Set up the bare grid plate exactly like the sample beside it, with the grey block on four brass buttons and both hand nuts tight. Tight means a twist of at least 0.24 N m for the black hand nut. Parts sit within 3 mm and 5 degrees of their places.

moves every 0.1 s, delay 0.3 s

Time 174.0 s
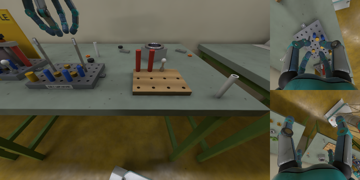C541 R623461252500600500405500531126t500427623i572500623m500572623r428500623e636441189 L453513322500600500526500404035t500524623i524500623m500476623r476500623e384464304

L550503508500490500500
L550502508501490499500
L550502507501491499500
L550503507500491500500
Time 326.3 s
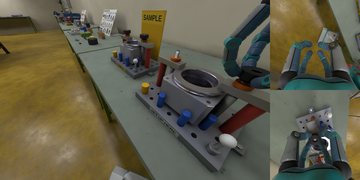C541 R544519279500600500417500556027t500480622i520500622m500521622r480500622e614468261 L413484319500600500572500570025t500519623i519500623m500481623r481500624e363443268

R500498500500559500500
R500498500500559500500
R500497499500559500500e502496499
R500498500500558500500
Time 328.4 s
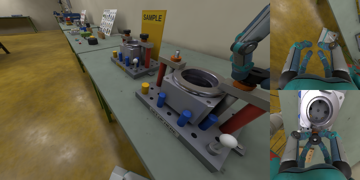C541 R544519279500600500600500503028t500480622i521500623m500521622r479500622e614466261 L413484319500600500572500570025t500519623i519500623m500481623r481500624e363443268

R500498499500452500500t500497499i503500499m500503499r497500499
R499498499500443500500t500498500e501500500
R499499499500442500500t500498500i503500500m500503500r497500500
R500499499500442500500t500498501m500503501r497500501
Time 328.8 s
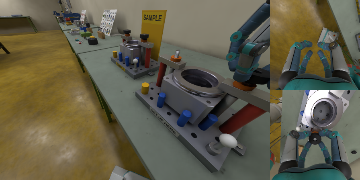C541 R544519279500600500595500532034t500476622i524500623m500524622r477500622e614466261 L413484319500600500572500570025t500519623i519500623m500481623r481500624e363443268

R500498499500441500500t500498501i502500501
R500498500500441500500r498500501
R500499500500442500500
R500499499500442500500
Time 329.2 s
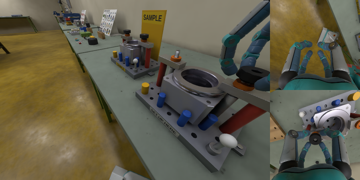C541 R544519279500600500545500589039t500474622i527500622m500526622r474500622e614467261 L413484319500600500572500570025t500519623i519500623m500481623r481500624e363443268

R500498499500441500500
R499498499501441500500
R499498499501441500500
R500498499500441500500
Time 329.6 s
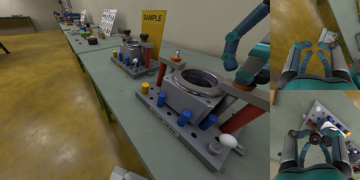C541 R544519279500600500449500586042t500472623i528500623m500528623r472500623e614468261 L413484319500600500572500570025t500519623i519500623m500481623r481500624e363443268

R500499500500442500500
R500499500500442500500
R500498499500441499500
R499498499500441499500e500498501
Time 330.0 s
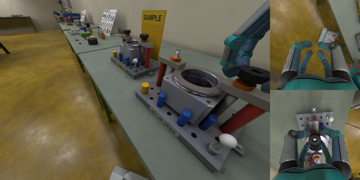C541 R544519279500600500401500514042t500472623i528500623m500528623r472500623e614469261 L413484319500600500572500570025t500519623i519500623m500481623r481500624e363443268

R499498499500442500500
R500498499500442500500
R501498499500441500500
R500499499500441500500
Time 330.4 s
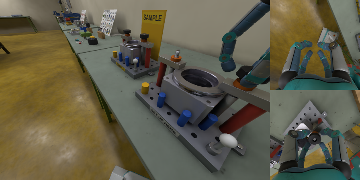C541 R544519279500600500427500432042t500472623i528500623m500528623r472500623e614469262 L413484319500600500572500570025t500519623i519500623m500481623r481500624e363443268

R500499500501442500500
R500498500501442500500
R500498499500441500500
R499498499500441500500
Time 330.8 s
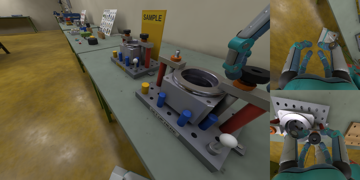C541 R544519279500600500506500400042t500472623i528500623m500528623r472500623e614470262 L413484319500600500572500570025t500519623i519500623m500481623r481500624e363443268

R499498500500446500500
R500498500500466500500
hold
hold
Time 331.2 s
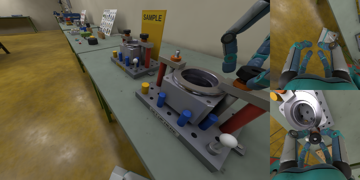C541 R544519279500600500575500433042t500472623i528500623m500528623r472500623e614471261 L413484319500600500572500570025t500519623i519500623m500481623r481500624e363443268

R500499499500500500500
hold
Rt500504500i496500500m500496500r504500500
R500498499500501500500t500505500i495500500r505500500
R500498499500502500500t500505500i495500500m500495500
R500498500500503500500t500505500i495500500m500495500r505500500
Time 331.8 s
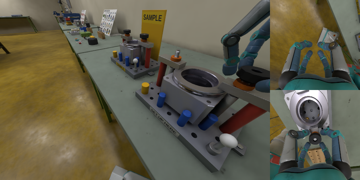C541 R544519279500600500591500459042t500472623i528500623m500528623r472500623e614471261 L413484319500600500572500570025t500519623i519500623m500481623r481500624e363443268

R500498500500508500500t500505500i495500500m500495500r505500500
R500498499500527500500t500500499i494500500m500495500r505500500
R500498499500547500500t500505498i493500498m500494498r506500498
R500499499500557500500t500513493i482500490m500483491r517500491e499496500
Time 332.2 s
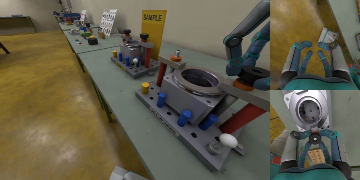C541 R544519279500600500590500456033t500477623i524500623m500523623r477500623e614471261 L413484319500600500572500570025t500519623i519500623m500481623r481500624e363443268

R499499499500559500500t500522489i472500482m500473483r528500483
R499498499500559500500t500523487i469500480m500471481r530500480
R500498499500559500500t500522488i470500481r529500481
R500497499500558500500r529500482
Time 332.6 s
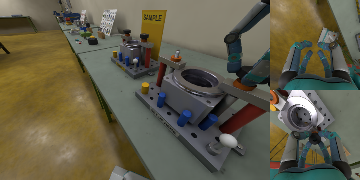C541 R544519279500600500549500413028t500478623i521500624m500521623r479500623e614471261 L413484319500600500572500570025t500519623i519500623m500481623r481500624e363443268

R500497499500558500500
R500498499500559500500
R500498499500559500500e500494500
R500497499500559500500
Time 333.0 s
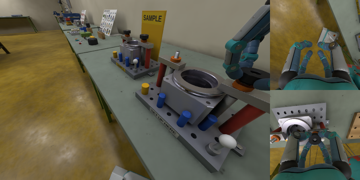C541 R544520279500600500463500407026t500480622i520500623m500520622r480500622e614470261 L413484319500600500572500570025t500519623i519500623m500481623r481500624e363443268

R500497499499558500500
R500498499499558500500
R500498498500559500500
R500497498500559500500
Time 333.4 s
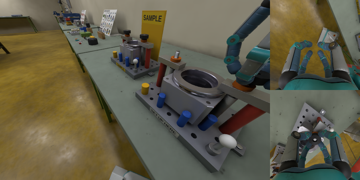C541 R544520279500600500408500460026t500480622i520500623m500520622r480500622e614469261 L413484319500600500572500570025t500519623i519500623m500481623r481500624e363443268

R500498498500559500500
R500498498500559500500
R500497498500558500500
R500498498500558501500
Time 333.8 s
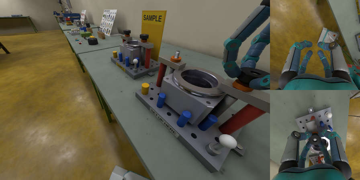C541 R544520279500600500417500556026t500480622i520500623m500520622r480500622e614469261 L413484319500600500572500570025t500519623i519500623m500481623r481500624e363443268

R499498498500559500500e501496500
R499497498500559500500
R499497499500558500500
R500498498500558501500
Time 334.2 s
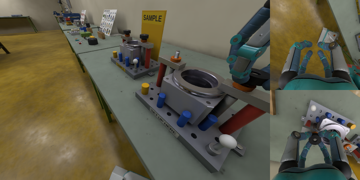C541 R544520279500600500491500600026t500480622i520500623m500520622r480500622e614469261 L413484319500600500572500570025t500519623i519500623m500481623r481500624e363443268

R499498498500559500500
R499497499500559500500
R499497499500555500500
R499498499501534500500
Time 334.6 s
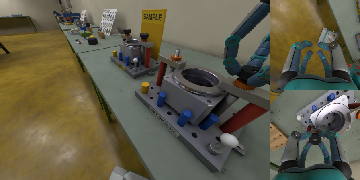C541 R544519279500600500571500570026t500480622i520500623m500520622r480500622e614467261 L413483319500600500572500570025t500519623i519500623m500481623r481500624e363443268

R499498499500512500500
R500497499500502500500
hold
Rt500516492i477499487m500478488r523499487
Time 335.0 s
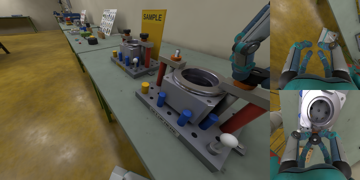C541 R544519279500600500600500504026t500480622i520500623m500520622r480500622e614466261 L413484319500600500572500570025t500519623i519500623m500481623r481500624e363443268

R499497499500499500500t500506498i491500497m500492497r508500497
R499498499500498500500t500499500i501500500m500501500r499500500
R500498499500497500500t500498500i502500500m500502500r498500500
R500498499500492500500t500497500i503500500m500503500r497500500
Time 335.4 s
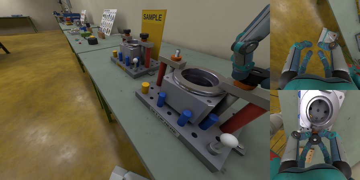C541 R544519279500600500600500502027t500480622i520500623m500520622r480500622e614466261 L413484319500600500572500570025t500519623i519500623m500481623r481500624e363443268

R500498499500473500500t500496500i503500500m500503500r496500500
R500498499500452500500t500495500i505500500m500505500r495500500
R500499499500443500500e500499500
R500499500500442500500r497500500
